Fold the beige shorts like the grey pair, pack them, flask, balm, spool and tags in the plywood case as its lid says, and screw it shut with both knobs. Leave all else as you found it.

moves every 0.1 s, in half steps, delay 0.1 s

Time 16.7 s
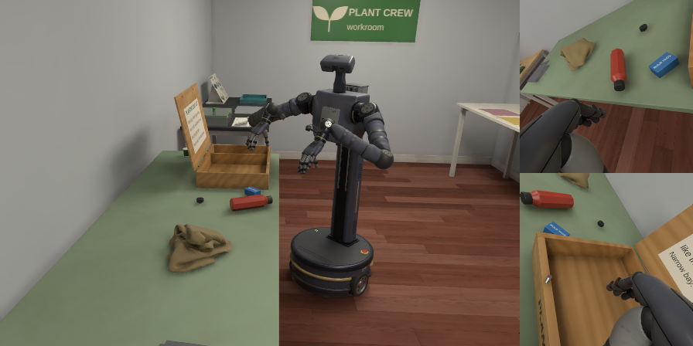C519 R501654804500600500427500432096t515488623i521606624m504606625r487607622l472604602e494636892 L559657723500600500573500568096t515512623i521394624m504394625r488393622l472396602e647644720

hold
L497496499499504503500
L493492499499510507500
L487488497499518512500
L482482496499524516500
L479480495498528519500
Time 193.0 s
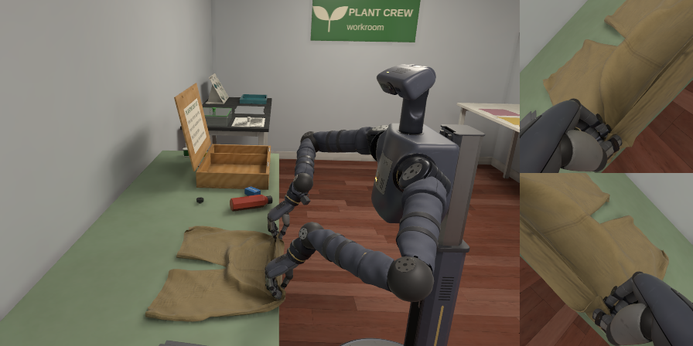C519 R520685600512599501402512485000t526549620i520562627m504548622r488549622l473551610e555615680 L517685514512599498596488475000t529452621i521440627m504450624r487452621l472450609e579625442

R479520508503502496500e492496493 L479518490
R469510509e492494493 L469510491
R469504509e496496496 L469504491
R476502510 L476502492
R487504509 L487502491
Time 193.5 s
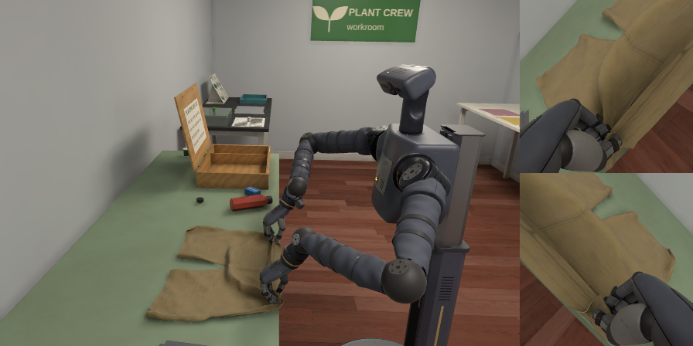C519 R515688600514599501402514485000t526549620i520562627m504548622r488549622l473551610e553615679 L512688514513599498596486475000t529452621i521440627m504450624r487452621l472450609e576627444

hold
hold
hold
R506502508502502504500 L506502490496498502500
R515502508501502506500 L515500490498500505500
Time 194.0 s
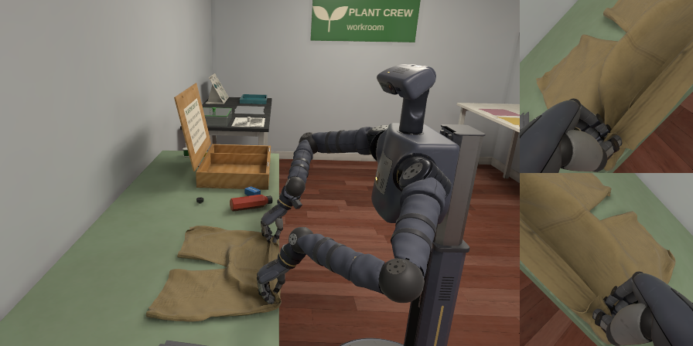C519 R514688600513599501402513486000t526549620i520562627m504548622r488549622l473551610e553615679 L511688514513599498596487475000t529452621i521440627m504450624r487452621l472450609e576627444

R527502509500502509500 L526500489500500509500
R533502508501502511500 L533500490501498511500
R538502508500502513500 L537502488500498513500
R536502509499502516500 L537502488502498517500
R531502509498502514500 L530502489503498514500
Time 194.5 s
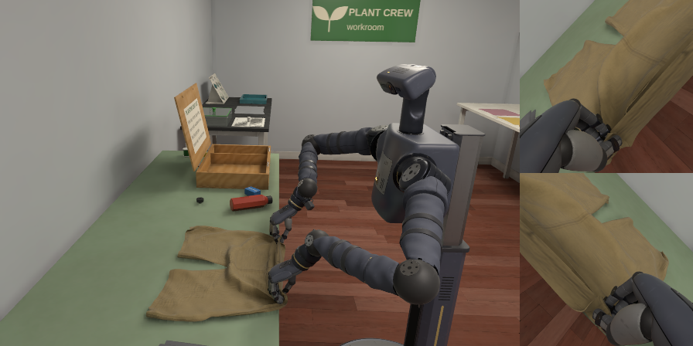C519 R522688600502600499401502485000t526549620i520562627m504548622r488549622l473551610e557619682 L519688514501600500597499475000t529452621i521440627m504450624r487452621l472450609e585625439

R522502509501502511500e510508506 L522500491500500509500
R511504508e504504504 L511502490498500505500
R502504508501502502500e502500499
R499502507
hold
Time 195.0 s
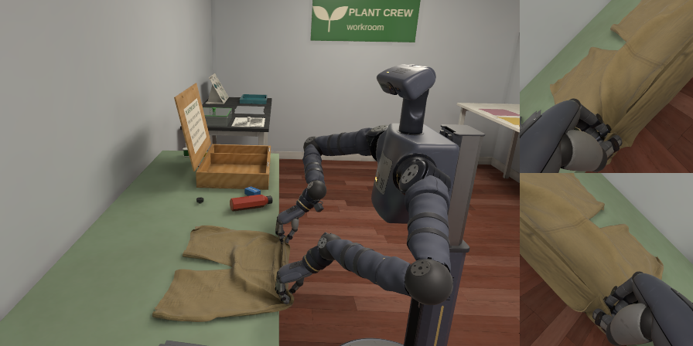C519 R525688599497600499401496485000t526549620i520562627m504548622r488549622l473551610e558620682 L522688514496600502597504475000t529452621i521440627m504450624r487452621l472450609e588624438

hold
Rt491507496i500484494m500503501r499503501l499503500 Lt489491496i499516494m500499499r500496501l499497501
Rt490490502i501497497m500514503r499512501l496513501 Lt487509502i500501498m500488502r500488501l498486501
Rt489474504i501511499m500520503r500522501l499522500 Lt486525503i500486499m500482501r500479501l499478501
Rt489472504i500514499m500522503r500518500 Lt487529503i500484499m500478501r500478500l501480500
Rt494474502i500515499m500516501r501510499l501512499 Lt492526501i500484499m500484500l502487499
